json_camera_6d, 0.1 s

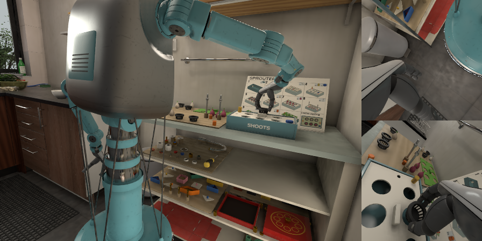R 425 -65 964, -4 97 23, -46 -23 86, 47, tips 15 15 124, 24 77 125, 6 77 125. L -505 301 1090, -50 86 -12, -50 -40 -77, 96, tips 15 12 123, 21 -106 124, 4 -106 125. Base. Camera 1007, 4 -97 -23
{"right": {"position": [0.425, -0.065, 0.964], "rotation": [-0.886, 0.072, -0.459, -0.463, -0.225, 0.857], "gripper": 0.047, "thumb": [0.015, 0.015, 0.124], "index": [0.024, 0.077, 0.125], "middle": [0.006, 0.077, 0.125]}, "left": {"position": [-0.505, 0.301, 1.090], "rotation": [0.708, 0.328, -0.626, -0.498, -0.398, -0.771], "gripper": 0.096, "thumb": [0.015, 0.012, 0.123], "index": [0.021, -0.106, 0.124], "middle": [0.004, -0.106, 0.125]}, "base": [0.000, 0.000, 0.000]}

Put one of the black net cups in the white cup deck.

{"right": {"position": [0.425, -0.065, 0.963], "rotation": [-0.887, 0.074, -0.457, -0.461, -0.223, 0.859], "gripper": 0.032, "thumb": [0.016, 0.026, 0.122], "index": [0.024, 0.071, 0.124], "middle": [0.006, 0.072, 0.124]}, "left": {"position": [-0.505, 0.301, 1.090], "rotation": [0.708, 0.328, -0.626, -0.498, -0.398, -0.771], "gripper": 0.096, "thumb": [0.015, 0.012, 0.123], "index": [0.021, -0.106, 0.124], "middle": [0.004, -0.106, 0.125]}, "base": [0.000, 0.000, 0.000]}
